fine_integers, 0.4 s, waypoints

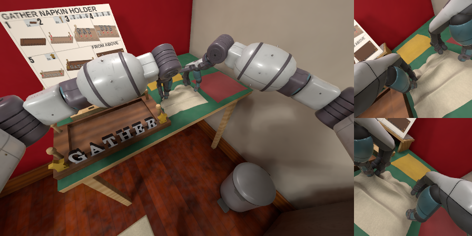R 837 -237 45, 1 1 -100, 91 42 1, 50, tips 21 23 153, 30 93 155, 5 93 154. L 780 -80 49, 0 0 -100, -99 -16 0, 0, tips 23 -54 153, 31 -72 155, 6 -65 152. Base. Camera 257 -18 459, 65 -15 -75, -23 -97 0
83655,-23701,4483,-16896,-26485,-185,5015,2119,2253,15279,3006,9295,15479,537,9321,15440,77967,-7980,4867,23950,-20287,-19,0,2291,-5402,15283,3124,-7209,15466,597,-6531,15210,0,0,0

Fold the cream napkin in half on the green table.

83663,-23708,2905,-16889,-26481,-184,5059,2141,2264,15282,3007,9333,15407,521,9338,15435,77968,-7989,4864,23947,-20288,-23,33,2496,-8188,13989,2902,-5372,14727,664,-6146,15006,-8,9,2
